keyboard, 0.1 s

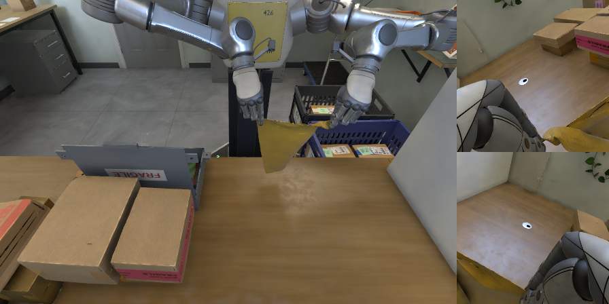R 88 405 559, 24 97 0, -1 0 -100, 0, tips 17 43 136, 18 57 136, 7 49 68, -11 47 60. L 294 403 537, -21 98 5, 20 0 98, 0, tips 18 -45 135, 18 -56 136, 7 -48 68, -11 -46 60. Base. Camera 682, -1 69 72, 100 1 0

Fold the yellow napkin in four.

-
